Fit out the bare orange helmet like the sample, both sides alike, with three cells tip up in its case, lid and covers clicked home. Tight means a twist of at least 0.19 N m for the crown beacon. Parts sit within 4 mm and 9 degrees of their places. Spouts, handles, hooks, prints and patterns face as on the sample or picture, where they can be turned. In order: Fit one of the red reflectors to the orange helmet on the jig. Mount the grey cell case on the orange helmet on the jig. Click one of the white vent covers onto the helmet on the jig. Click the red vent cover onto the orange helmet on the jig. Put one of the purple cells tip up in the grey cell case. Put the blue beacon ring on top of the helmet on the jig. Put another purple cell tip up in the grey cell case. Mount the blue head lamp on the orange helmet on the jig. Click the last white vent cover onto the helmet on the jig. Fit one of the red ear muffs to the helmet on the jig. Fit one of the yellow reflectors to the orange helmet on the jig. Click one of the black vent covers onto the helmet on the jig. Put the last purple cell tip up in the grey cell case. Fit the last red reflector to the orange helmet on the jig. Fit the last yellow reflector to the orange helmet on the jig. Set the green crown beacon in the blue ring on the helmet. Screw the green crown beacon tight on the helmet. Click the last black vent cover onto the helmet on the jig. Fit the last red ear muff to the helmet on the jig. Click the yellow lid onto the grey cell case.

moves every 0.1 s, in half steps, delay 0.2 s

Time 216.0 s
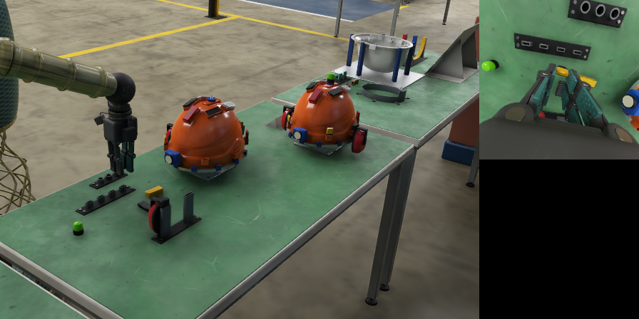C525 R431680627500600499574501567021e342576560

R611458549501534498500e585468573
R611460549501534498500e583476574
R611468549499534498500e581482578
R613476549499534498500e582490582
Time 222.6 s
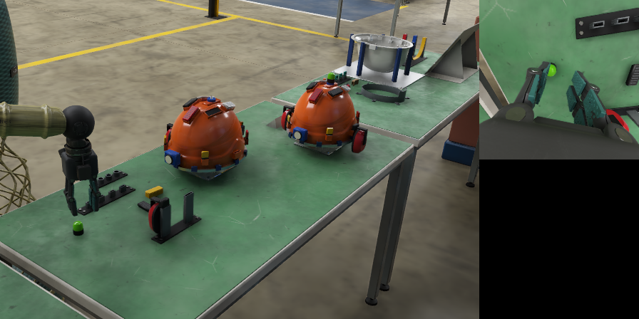C525 R404692582500600500588499548043e292620539

hold
hold
hold
hold
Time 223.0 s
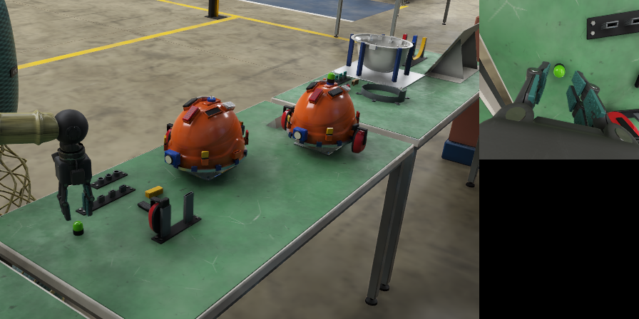C525 R403693581500600500588500548043e291622539

hold
hold
hold
R500508500
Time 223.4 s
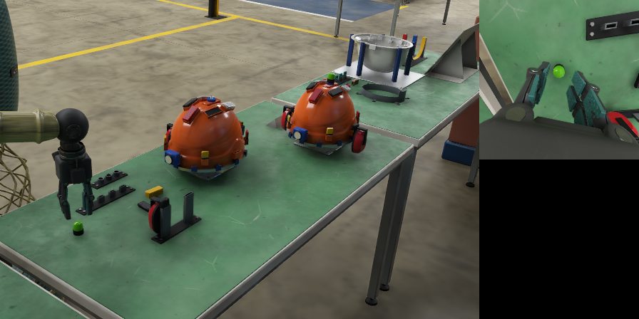C525 R403692581500600499588501548043e291622539

R499516502500498500500
R499528502
R499536502
R499540502
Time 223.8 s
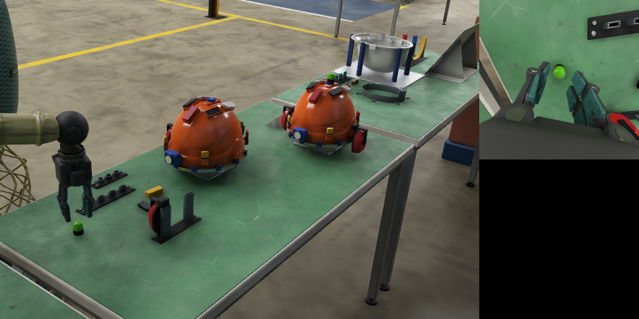C525 R402695581500600500587500549043e291621539

R499538502
R499532502
R499522502
R499512502
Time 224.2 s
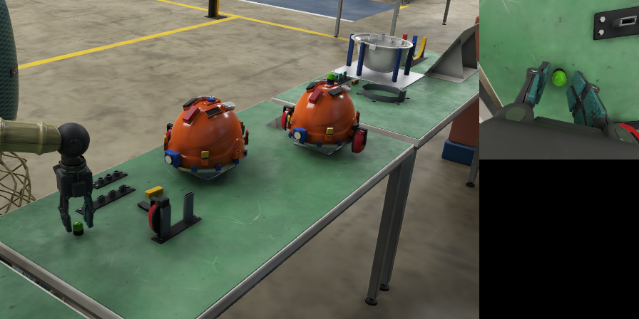C525 R402704581499600500587501549043e294617539

hold
R500500500
R500500500500500500460
R499500502500500500460
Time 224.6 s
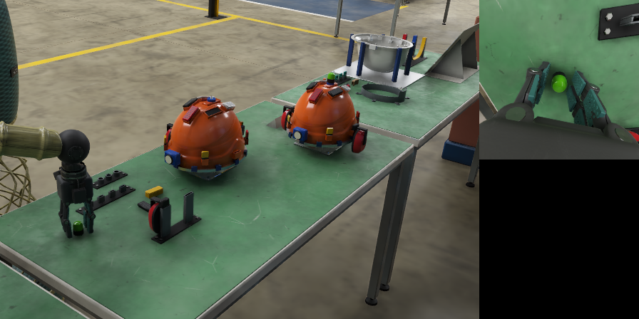C525 R402706581500600499587501549043e294617539

R499498502500500500460
R499498502500500500471
hold
hold
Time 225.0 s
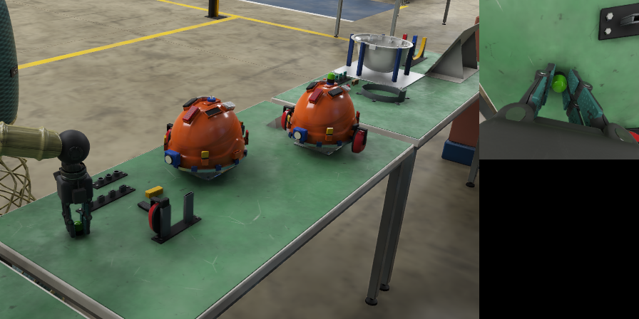C525 R402706581500600500587500549024e294617539

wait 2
R500492500
R503484503
R508472515500496500500
R519460528500490500500
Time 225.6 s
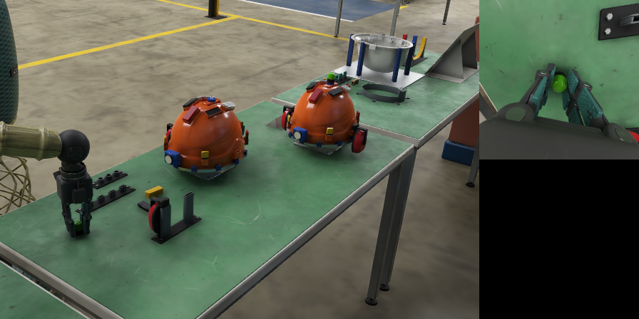C525 R403705581500600500587500549024e294617539

R534448547500482500500
R546440565500476500500e577400520
R558436581500472500500e591398531
R564436589500468500500
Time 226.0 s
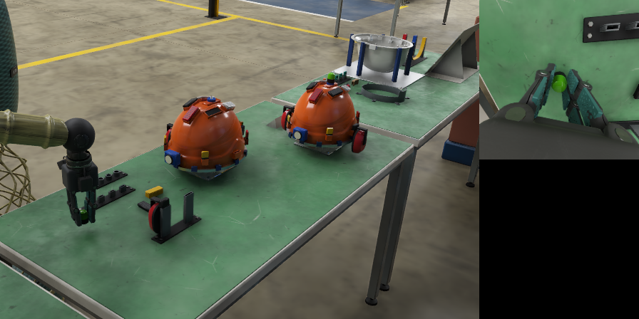C525 R408697588500600500582500557024e306601542

R566436590500466500500
R567436590502466501500
R566438588502466499500e580444548
R565440584502466499500e575454549
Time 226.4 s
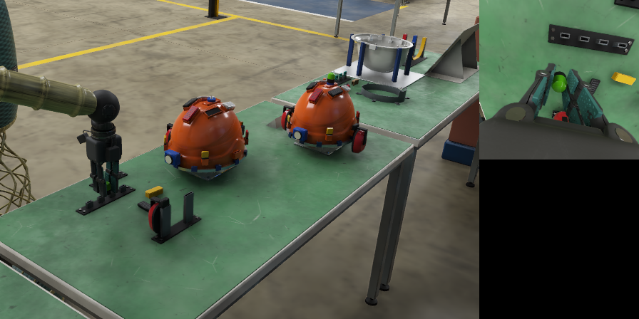C525 R422683607499600499566501575024e328580553

R565440584502468499500
R566436588501468498500
R565434592500466500500
R565436592500466500500e571466562
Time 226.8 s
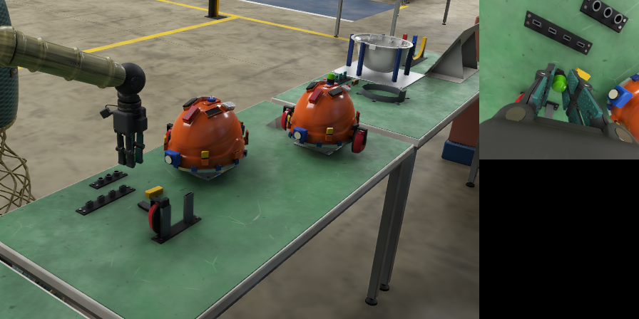C525 R436670625500600500546500589024e344569565

R566438588501466498500e566474561
R567440586502466499500e565476565
R566438588502468499500e561476568
R566438590501468498500e560478572
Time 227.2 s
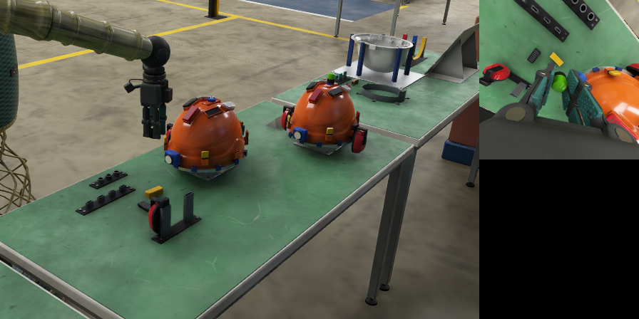C525 R450656645500600499521501598024e359562579

R566442590499466498500e562484574
R567450590500464500500
R571458593500464500500
R570468595501464498500
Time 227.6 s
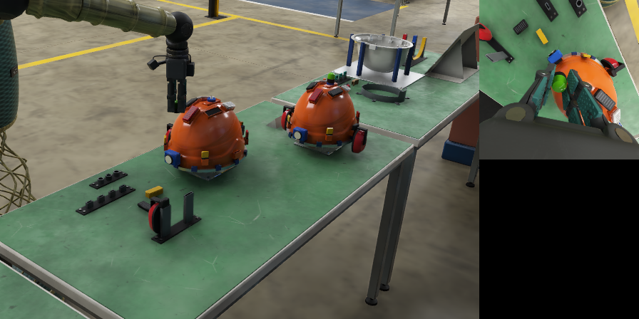C525 R464643665500600499496501600024e373558596

R566480594501466498500e561512582
R559492584501470498500e555520574
R547504561501476498500
R532510541501484498500
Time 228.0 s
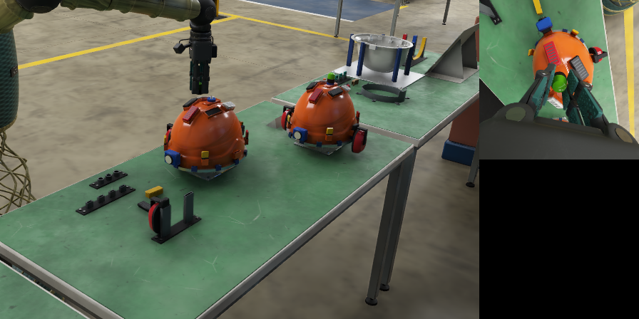C525 R479637685499600500470500595024e387560614

R515512519501492498500
R504512507
R500508500
hold
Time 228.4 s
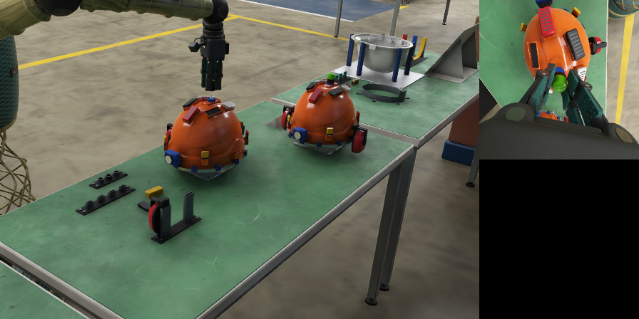C525 R485639693500600500460500592024e391562620

hold
hold
R500506500
R502514499
R502518501
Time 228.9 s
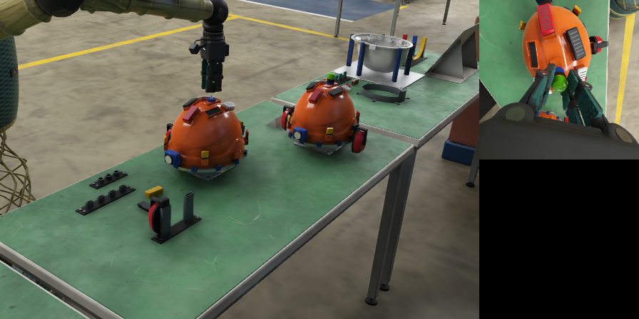C525 R485640693500600500460500592024e391562620

R500516500
R498514499
R498514499
hold
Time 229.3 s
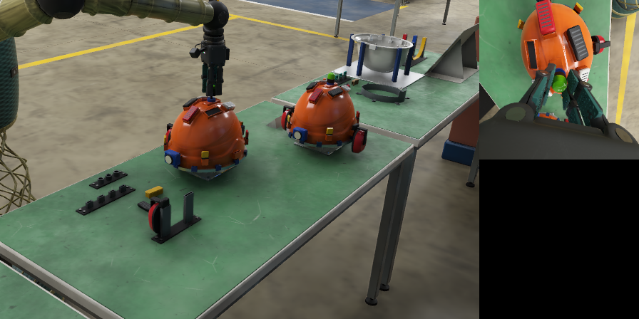C525 R485644693500600500460500592024e392564620

hold
hold
hold
R499502502500534500500e501496504
R499502502500570500500
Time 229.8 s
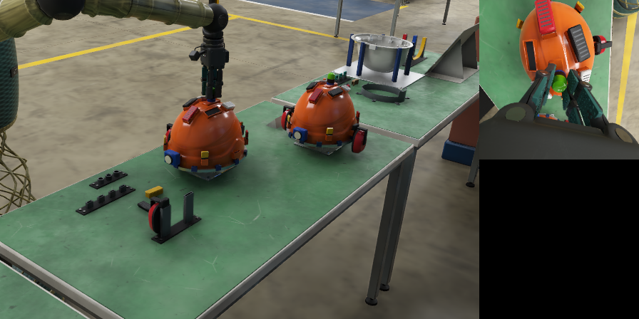C525 R485645692500600500460500592024e392564620

R499502502500594500500
R499502502500604500500e494472521
R499502502500608500500
R502502501500608500500
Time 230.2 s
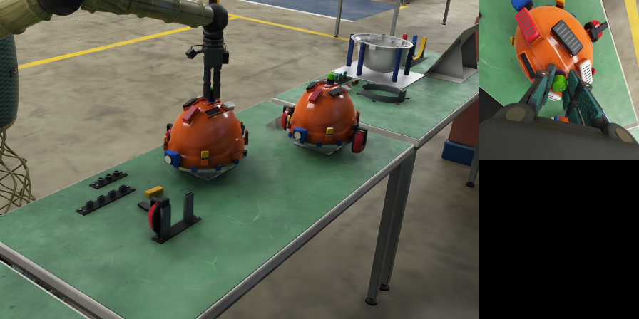C525 R485645693500600500513500599024e391559623

R502502501500610500500e494470529
R499502502500612500500
R500502500500612500500
R500502500500612500500e493466540
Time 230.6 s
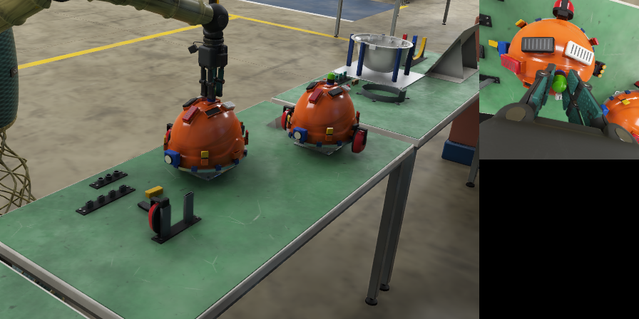C525 R485645693500600500581500559024e389552630

R502502501500614500500
R502502501500616500500
R502502501499616502500e492468550
R499504502499618502500
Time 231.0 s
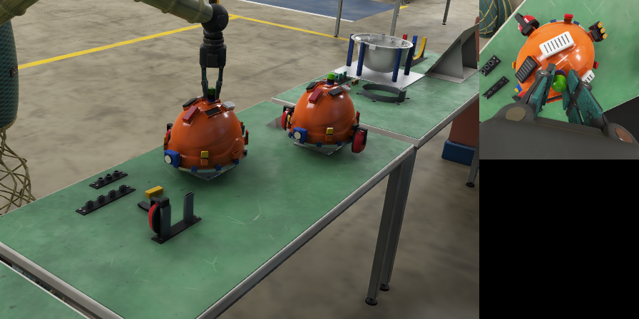C525 R485645693500600500598500478024e387544639

R500504500500618500500
R500502500500620500500e489472559
R500502500500618500500
R500502500500618500500
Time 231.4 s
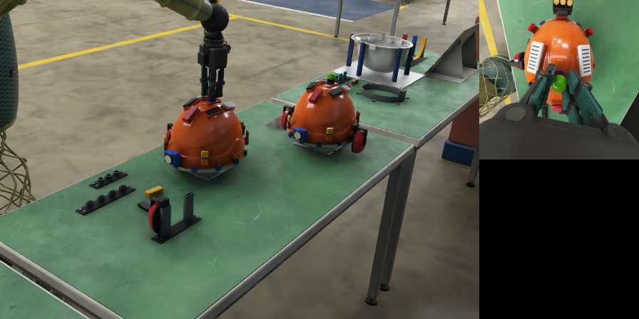C525 R485645693501600500545500411024e384537651

R500502500500620500500
R500504500500620500500e492484571
R500504500500618500500
R500504500500616500500
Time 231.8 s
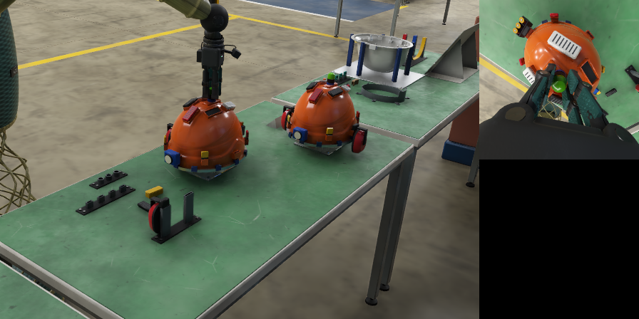C525 R485645693501600500458501409024e382532667

R500502500500610500500
R500502500500596500500
R500502500500572500500
R500502500500536500500
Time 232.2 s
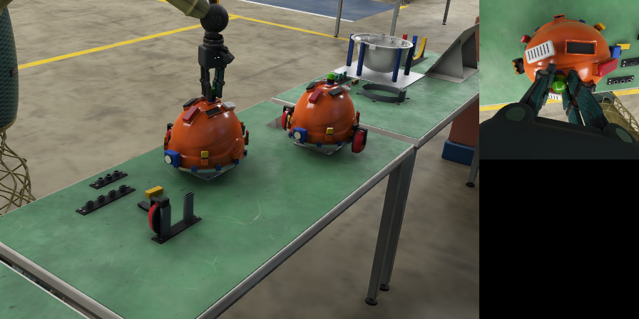C525 R485645693501600501405501470024e379531682

hold
hold
R500500500500500500512
R500500500500494500500
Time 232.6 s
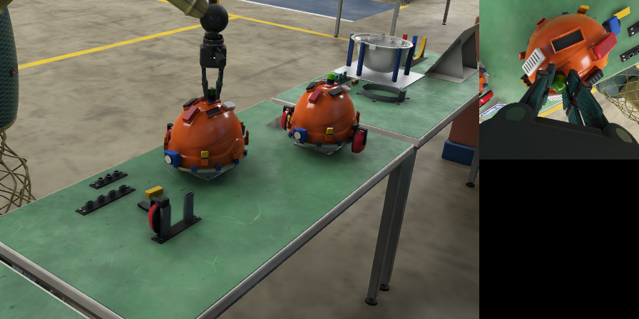C525 R485645693501600501400501494024e379531685

R500500500500466500500e504500472
R500498500500434500500
R500498500500410500500
R500500500500394500500
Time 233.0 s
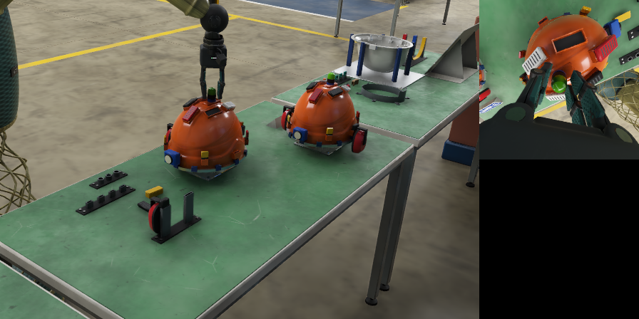C525 R485645693501600500403501477036e380531680

R499500502500388500500e512510422
R500500500500386500500
R500498500500388500500
R499500502500388500500
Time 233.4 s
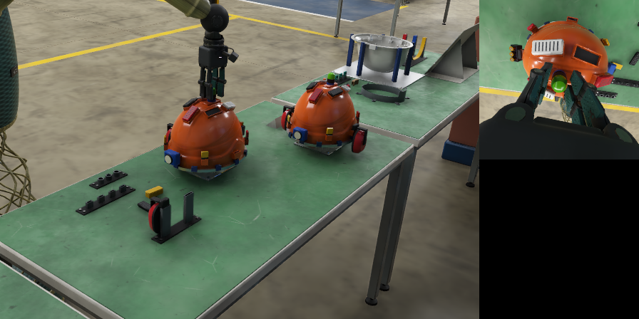C525 R485645693500600500447500415036e382533665

R499500502500388500500
R500500500500388500500e512528431
R500500500502388501500
R500500500502388501500
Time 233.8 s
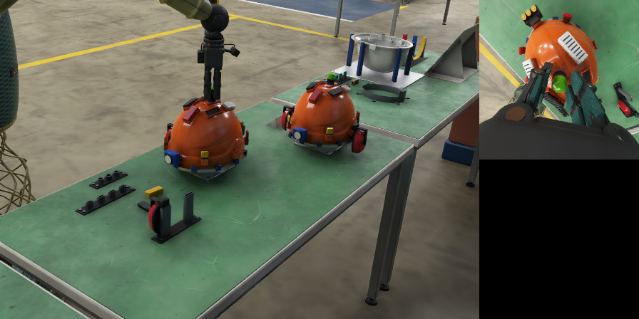C525 R486645693500600500528500404036e384538651

R499500502500388500500
R497500503500388500500
R498500501500388500500e511536449
R500500500500388500500
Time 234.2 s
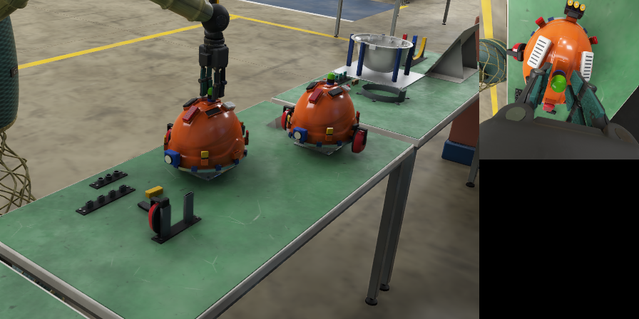C525 R485645693500600500591500458036e387544639

R501500498500388500500
R499500502502388501500
R498500501502388501500e510538459
R498500499500390500500
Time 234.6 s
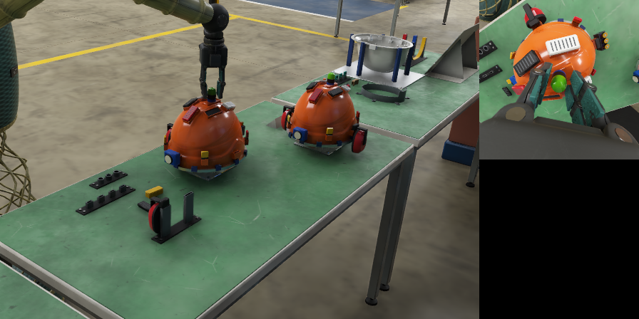C525 R485645693500600500592500539036e389552630

R500500500500402500500
R499500502500420500464e507528477
R499500502500452500500
hold
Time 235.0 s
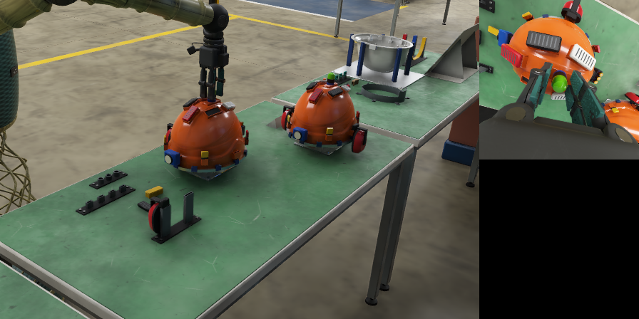C525 R485645693500600500539500592036e391559624

hold
hold
hold
R500500500500506500500
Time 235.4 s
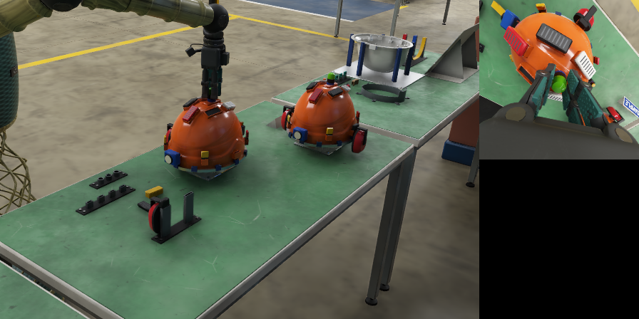C525 R485645693500600500526500597024e391560623

R500500500500534500500
R499502502500564500500
R499502502500590500500e493474523
R499502502500604500500
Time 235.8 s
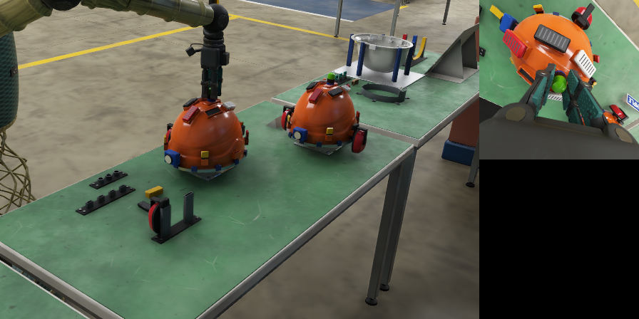C525 R485645693500600500543500590024e390557625

R500502500500612500500e491466533
R500504500498614499500
R500504500498612499500e491468537
R500504500500612500500
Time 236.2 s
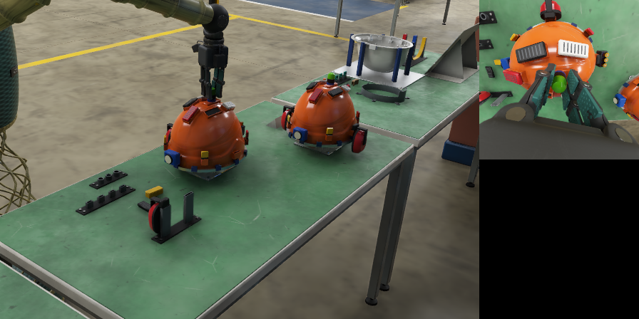C525 R485645693500600500594500535024e388550632

R500504500500612500500
R500504500500614500500
R502504501498614501500e491470554
R500504500498612501500
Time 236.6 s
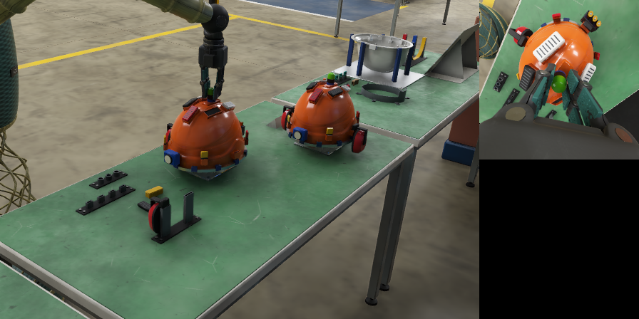C525 R485645693500600501588500453024e386542642

R500504500500612500500
R500504500500612500500
R500504500499614502500e491478566
R500502500499614502500
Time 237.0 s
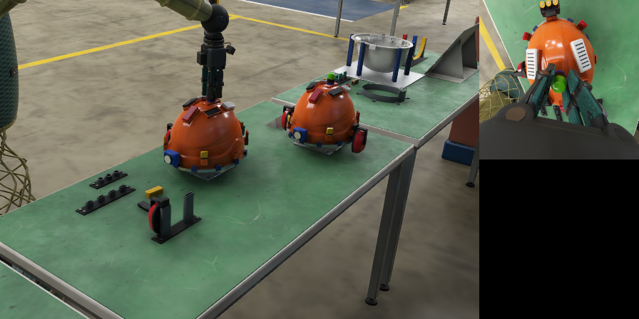C525 R485645693501600501524501403024e384536654

R499502502498612501500
R499502502498612501500e490486570
R499502502498612499500
R500502500498610501500
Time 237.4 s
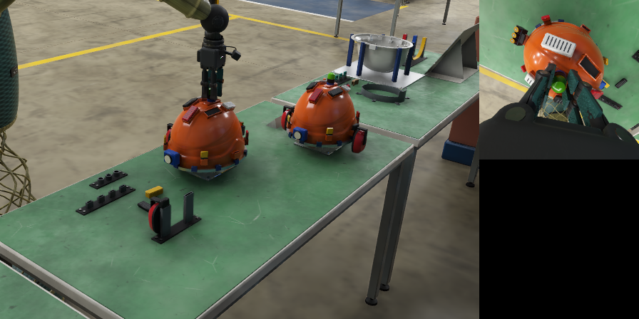C525 R485645693501600501443501418024e381532669

R500502500499598502500
R499502502499580502500
R498502499498546501500
hold
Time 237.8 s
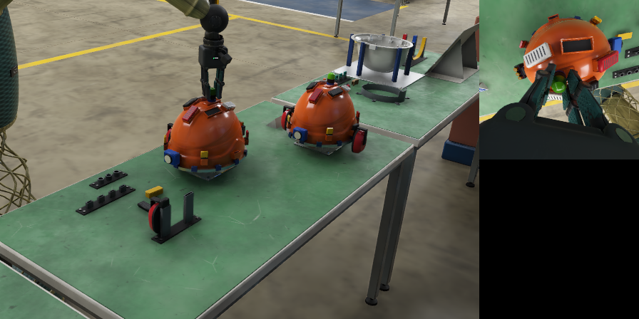C525 R485646693501600501402501480024e379531682

R500502500500502500500
R500502500500500500500
hold
R500502500500500500512
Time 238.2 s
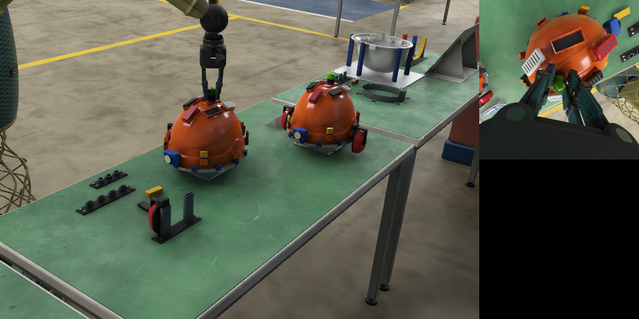C525 R485646693501600500400501494024e379531684

hold
R499500502500492500500
R499496502500466500500
R500496500500436500500
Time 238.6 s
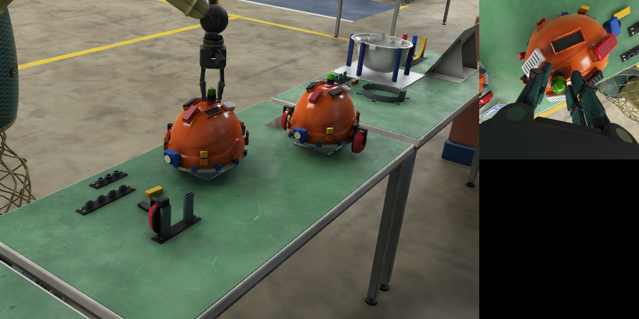C525 R485646693501600500400501492036e379531684

R500500500500410500500e508504436
R500502500500394500500
R500500500500390500500
R500498500500388500500
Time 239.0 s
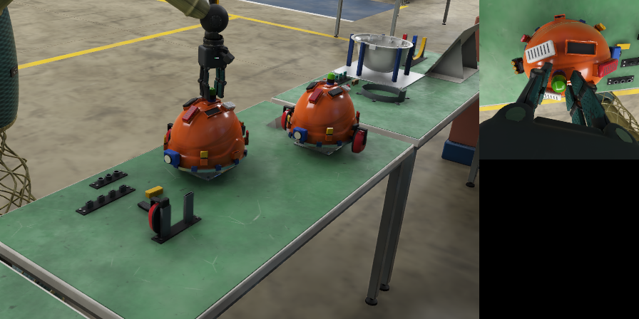C525 R485646693501600500423501436036e381532672

R499498502500386500500e514518425
R500500500500386500500
R500500500500388500500
R499500502500388500500
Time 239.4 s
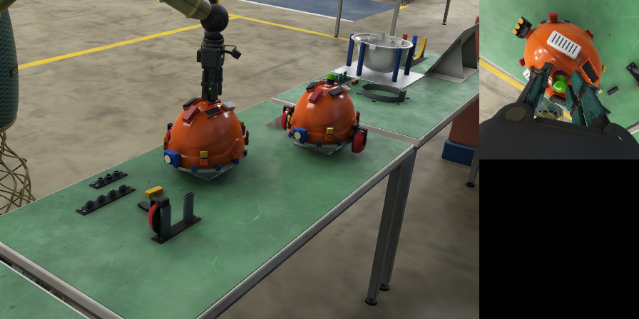C525 R485646693500600500497500400036e383535657

R499500504500388500500
R500500500502388501500e514534437
R500500500502388501500
R500500500500388500500
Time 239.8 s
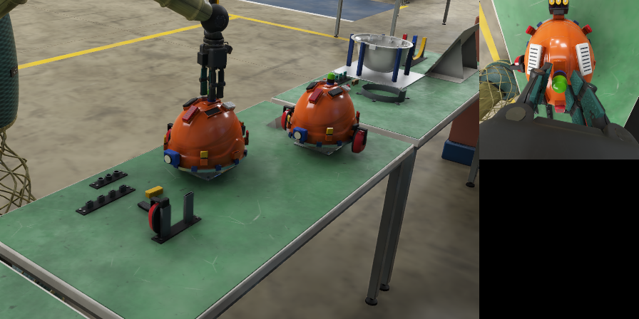C525 R485645693500600500573500431036e386541644

R498500501500388500500e510536451
R498500501500386500500
R498500499500388500500
R500500500500388500500e509538461
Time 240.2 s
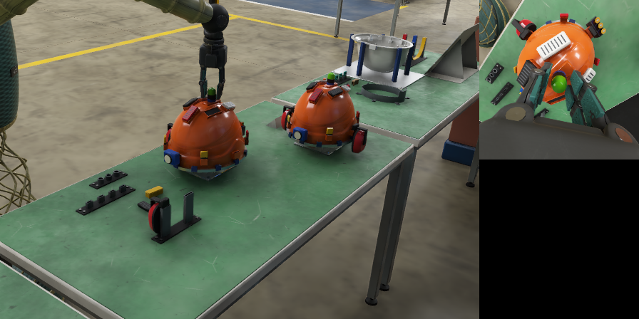C525 R485646693500600500600500508036e388549634

R499500502500390500500
R500500500500390500500
R500500500500402500500e508532471
R498500499500418500464
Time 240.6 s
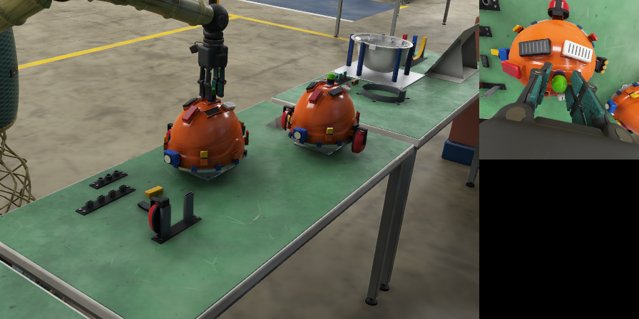C525 R485645693500600500561500579036e390556626

R498500501500452500500
hold
hold
R499500502500506500500
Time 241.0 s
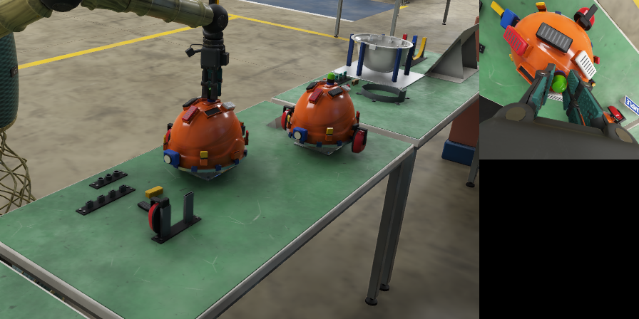C525 R485646693500600499526501596024e391560623

R500500500500532500500
R500502500500564500500
R499502502500590500500e496478522
R499502502500606500500
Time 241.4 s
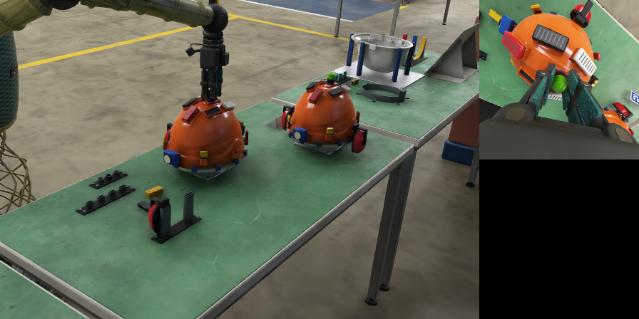C525 R485646693500600499548500587024e390557625

R501502502500612500500
R502504501500612500500
R502504501500612500500e492468535
R500504500500614500500
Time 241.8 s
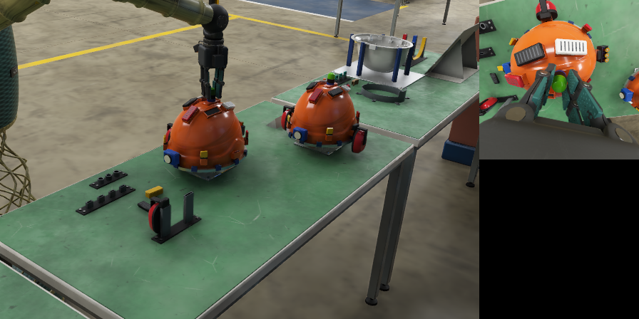C525 R485646693500600500597500525024e389550632

R500504500500612500500
R500504500500614500500e490468547
R502504501498614499500
R502504501500612500500
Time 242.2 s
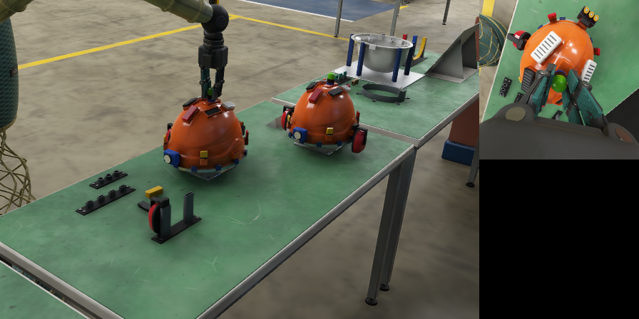C525 R485646693500600501583500444024e386543641

R500504500499612502500e490474555
R500504500499612502500
R500504500499614502500
R500504500499612502500e491480566
